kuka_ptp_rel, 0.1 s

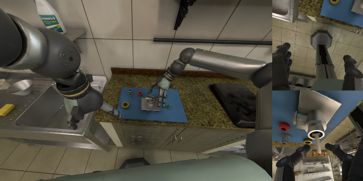R joints 97 51 -100 98 -64 35 -51, 506 -154 134, -20 57 -80, -96 -28 4, 36, tips 0 -28 145, 23 102 130, 0 26 146, -23 102 130. L joints 148 36 -100 142 -63 47 -66, 292 114 302, 0 0 -100, 0 -100 0, 126, tips 0 76 145, 23 -74 147, 0 -74 147, -23 -74 147. Torso joints 887. Base. Camera 133 -9 609, 67 -7 -74, -10 -99 0

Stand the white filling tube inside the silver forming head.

R: PTP_REL {A1 1.46, A2 -1.67, A3 -0.08, A4 1.22, A5 -1.94, A6 -2.53, A7 2.22}
R: GRIP(36.2)
